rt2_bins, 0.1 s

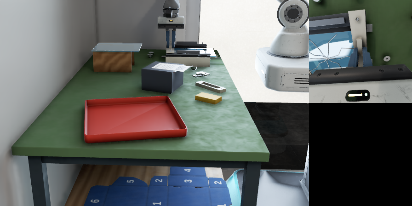R 531 -119 74, -1 0 -100, 100 6 -1, 10. Base. Camera 428 1509 402, 10 -93 -34, -99 -11 0

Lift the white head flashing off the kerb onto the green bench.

0 128 128 136 128 128 128 238 128 128 128
